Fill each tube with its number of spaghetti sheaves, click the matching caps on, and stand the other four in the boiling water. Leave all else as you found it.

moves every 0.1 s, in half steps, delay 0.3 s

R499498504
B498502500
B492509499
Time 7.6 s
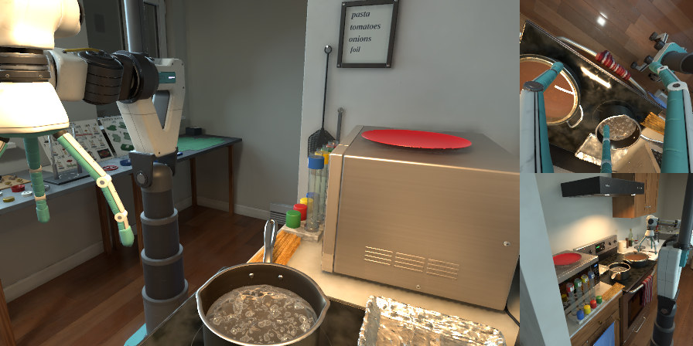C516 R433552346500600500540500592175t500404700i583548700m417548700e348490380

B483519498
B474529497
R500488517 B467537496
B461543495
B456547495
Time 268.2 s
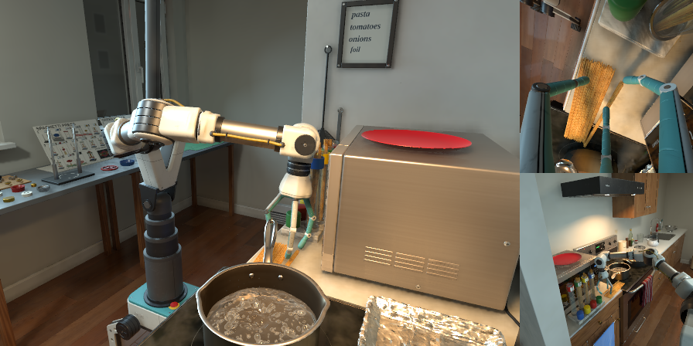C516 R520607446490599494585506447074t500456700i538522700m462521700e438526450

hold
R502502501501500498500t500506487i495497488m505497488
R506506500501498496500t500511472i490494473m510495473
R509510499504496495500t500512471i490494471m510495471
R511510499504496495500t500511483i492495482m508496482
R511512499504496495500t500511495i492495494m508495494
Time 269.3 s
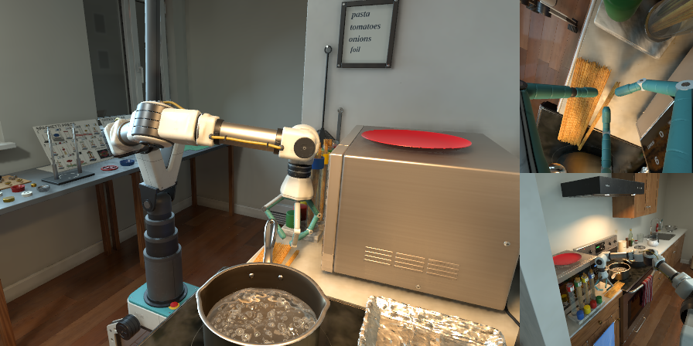C516 R523610445494600496587503450031t500479667i519511667m481511667e438528449

R511516499504496495500t500505499i494497498m505497498
R511516499504496495500t500498502i502501502m498501502
R511516497502496494500
R511514499502496494500
R508516500
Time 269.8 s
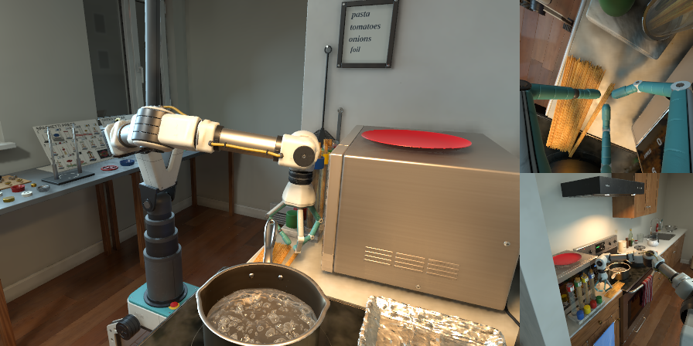C516 R526614445497600499588502453018t500485666i513507665m486508665e438531448

R504516501501498498500
R501514503
R499512504
R499506504
hold
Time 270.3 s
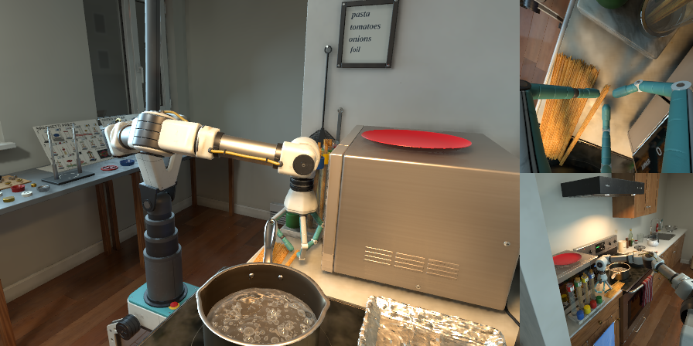C516 R528618444500600500589500454024t500481667i516509668m484509667e438534448

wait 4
R497500501
hold
Rt500499501
hold
hold
R497498501
hold
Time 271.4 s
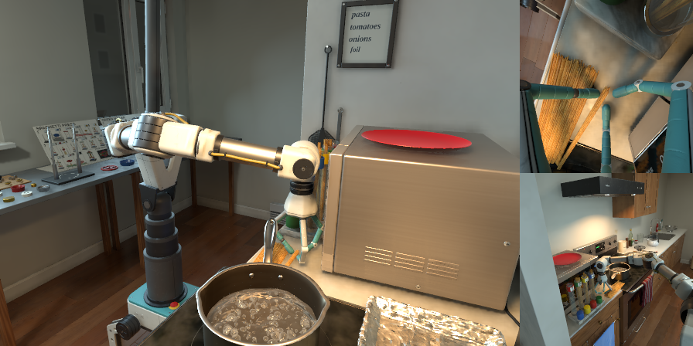C516 R528619444500600500589500455024t500482667i516509668m484509667e439534448

R499496502
hold
Rt500498501
R499498504
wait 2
Rt500505500i496498500m504498500
hold
R499496502t500505500i496497500m504498500
Rt500505500i496497500m504498500
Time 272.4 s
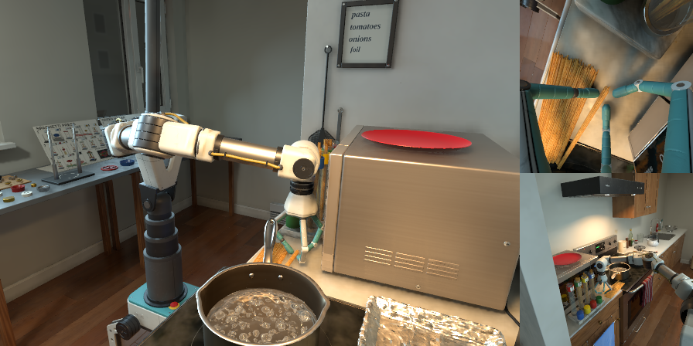C516 R528619444500600500589500455024t500481668i516509668m484509667e439534448

Rt500501500i496497500m504497500
Rt500499500i495497500m504497500
Ri500500499m504497499
Rm505497499
Rm504497500
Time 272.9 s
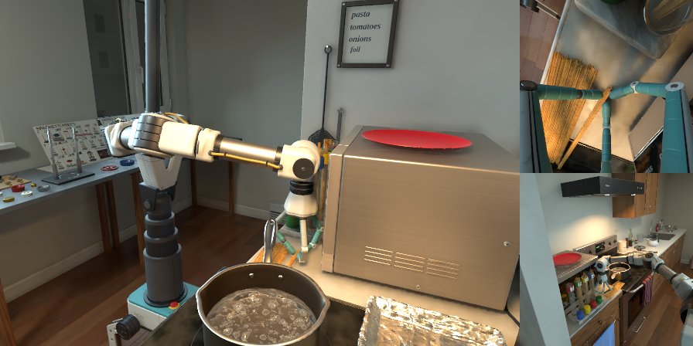C516 R528619444500600500589500455011t500486668i509506668m490506668e439534448

Rm504497500
Rt500502499i499499500m501498499
Rt500505497i496497498m503497497
Rt500506497i495497498
Ri496498498m504496497
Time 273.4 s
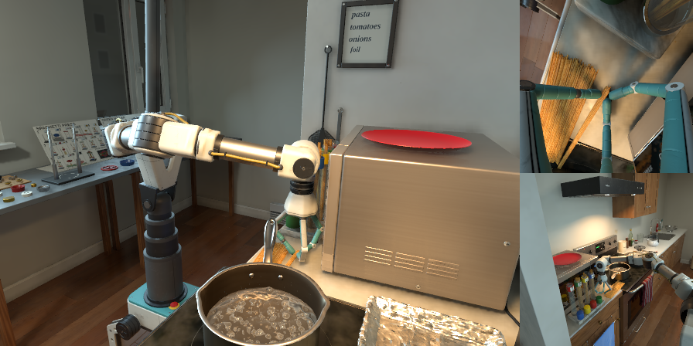C516 R528619444500600500589500455009t500484668i510506667m495504668e439534448

hold
hold
Rt500507496i494496496m507494495
Rt500512493i489493493m512491491
Rt500513492i487491491m513490489
